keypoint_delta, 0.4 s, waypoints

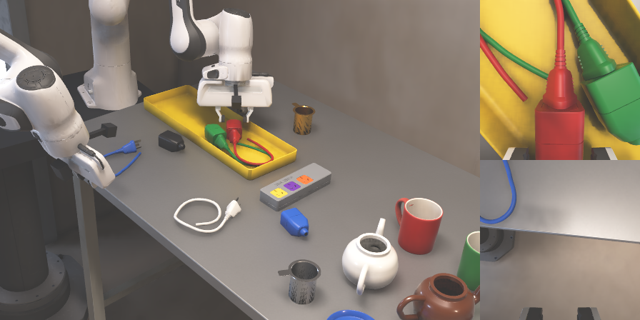R -299 771 1149, 21 95 24, 75 0 -66, 28. L 18 808 1520, 1 97 -22, -100 0 -5, 51. Camera 861, 2 53 85, 100 -4 0

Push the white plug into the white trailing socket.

R547499504462508470475508489 L496468511511499484514499520
